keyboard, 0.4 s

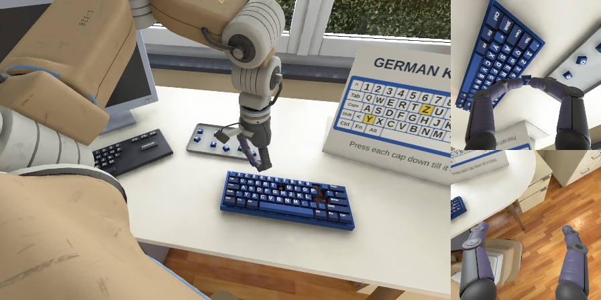R 475 200 -156, 34 79 51, 74 11 -66, 126, tips 0 -74 146, 0 74 147. L 68 413 355, 7 100 2, -47 2 88, 10, tips 0 14 130, 0 -12 131. Base. Head 46 46. Camera 479, 0 72 69, 100 0 0

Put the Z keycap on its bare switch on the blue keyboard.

L> d36 f3 s25 k11 q25 j7 x10
